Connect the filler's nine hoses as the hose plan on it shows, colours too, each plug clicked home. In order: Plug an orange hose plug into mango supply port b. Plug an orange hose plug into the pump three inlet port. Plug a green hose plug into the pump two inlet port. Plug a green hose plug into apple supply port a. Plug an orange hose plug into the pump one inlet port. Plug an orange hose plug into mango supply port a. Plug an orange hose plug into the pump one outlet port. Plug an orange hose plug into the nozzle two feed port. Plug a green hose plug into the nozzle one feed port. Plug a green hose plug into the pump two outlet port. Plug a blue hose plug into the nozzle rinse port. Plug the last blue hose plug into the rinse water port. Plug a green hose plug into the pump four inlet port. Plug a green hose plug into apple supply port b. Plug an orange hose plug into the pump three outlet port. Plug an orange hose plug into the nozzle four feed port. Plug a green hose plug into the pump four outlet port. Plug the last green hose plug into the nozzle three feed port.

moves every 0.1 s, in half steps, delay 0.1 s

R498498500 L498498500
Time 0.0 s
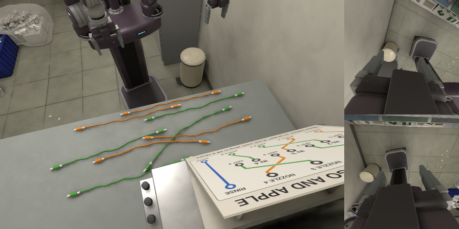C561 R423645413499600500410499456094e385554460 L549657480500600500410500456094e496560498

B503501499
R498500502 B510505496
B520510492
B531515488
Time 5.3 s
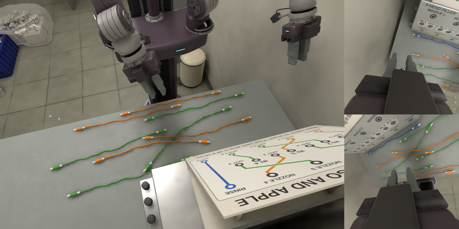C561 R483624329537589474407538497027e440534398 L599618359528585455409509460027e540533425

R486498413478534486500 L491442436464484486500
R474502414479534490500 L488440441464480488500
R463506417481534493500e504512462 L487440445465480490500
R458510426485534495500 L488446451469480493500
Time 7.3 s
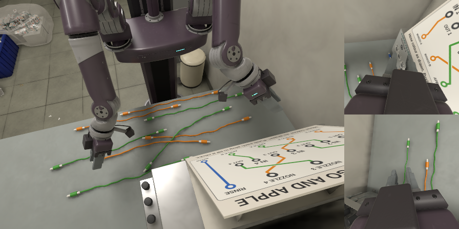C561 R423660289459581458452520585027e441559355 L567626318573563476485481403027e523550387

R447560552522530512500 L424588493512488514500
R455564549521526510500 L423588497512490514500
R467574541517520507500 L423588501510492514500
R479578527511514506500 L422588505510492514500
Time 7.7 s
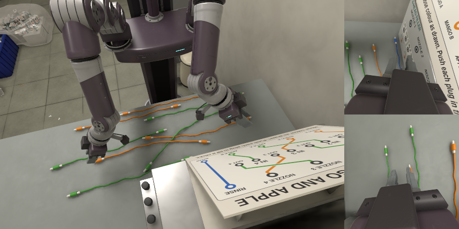C561 R412673298447582480470504595027e439570348 L550644317569572488495488401027e516562376

R492568513 L424588507510492514500
R499546506 L425588510510494514500
R504520503 L425588514510496514500
L435588513508496513500
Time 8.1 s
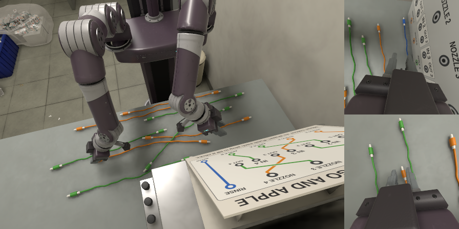C561 R410686300444582486474499597027e440578343 L534663318562578497501496400027e508575370

L454590510506496511500
L475586506
L491572503
L500548500
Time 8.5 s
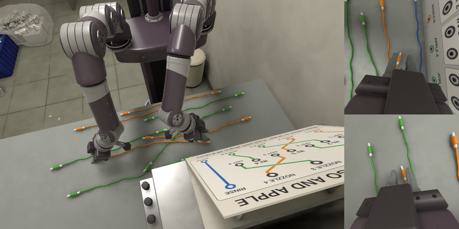C561 R411686300445582485474500596027e440578343 L524681320558581503504501400027e504588366

L502522502
hold
hold
hold
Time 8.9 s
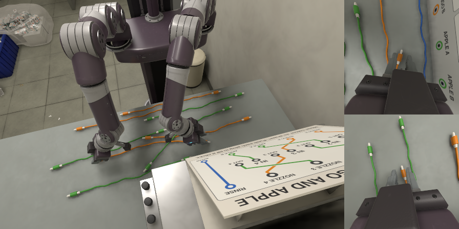C561 R411686300445582485474500596027e440578343 L524686320558582502504500400027e504590365

hold
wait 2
R501496504 L504496503
hold
R501496504
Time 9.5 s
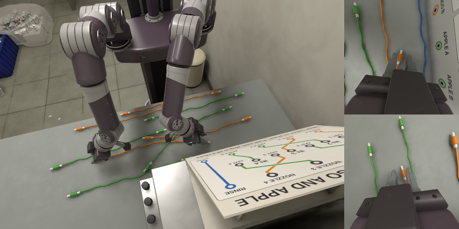C561 R411686300445582485474500596027e440578344 L525686319558582502503500400027e504590365

hold
hold
R503512505500492500500 L503510505502508502500
R505526505500486500500 L503524507502514502500
R505534507498484502500 L503532507500516502500
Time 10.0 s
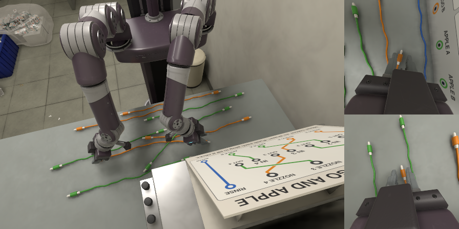C561 R411689301445582483469500595027e440580343 L525688320557582500499501400027e504590365

R503532505498488502500 L501532506500512502500
R503530505 L501530506
R502526502500498500500 L501526504500502500500
R502516502500498500500 L502516502
